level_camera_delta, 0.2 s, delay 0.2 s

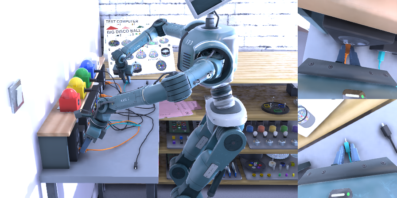R -140 764 2092, 14 86 48, 96 0 -28, 20. L -263 742 1279, -49 87 2, 3 0 100, 14. Base. Camera 780, -1 39 92, 100 1 0

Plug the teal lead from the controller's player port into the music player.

R499501499500500500480 L491500500500500502486 B500500500
